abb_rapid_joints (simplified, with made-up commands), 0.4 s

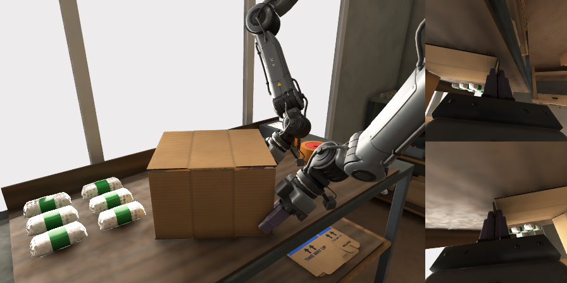R joints 47 13 -141 78 11 -67 133, 338 -116 908, 65 -5 -75, 7 100 0, 7. L joints 31 29 -116 77 35 -47 84, 356 146 908, 65 -5 -75, 7 100 0, 7. Torso joints 763. Base. Camera 512 688 1325, -7 -93 -35, -100 8 -3
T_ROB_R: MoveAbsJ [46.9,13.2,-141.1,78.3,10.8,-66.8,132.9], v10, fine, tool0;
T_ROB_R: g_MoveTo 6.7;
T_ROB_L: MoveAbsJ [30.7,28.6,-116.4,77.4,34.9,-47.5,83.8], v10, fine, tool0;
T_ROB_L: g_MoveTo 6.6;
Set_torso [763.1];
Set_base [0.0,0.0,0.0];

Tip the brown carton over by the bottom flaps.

T_ROB_R: MoveAbsJ [50.7,21.5,-134.1,92.1,2.2,-67.4,131.9], v150, fine, tool0;
T_ROB_R: g_MoveTo 0.0;
T_ROB_L: MoveAbsJ [32.9,35.1,-110.7,91.8,23.5,-54.3,84.4], v150, fine, tool0;
T_ROB_L: g_MoveTo 0.0;
Set_torso [764.3];
Set_base [0.0,0.2,0.0];
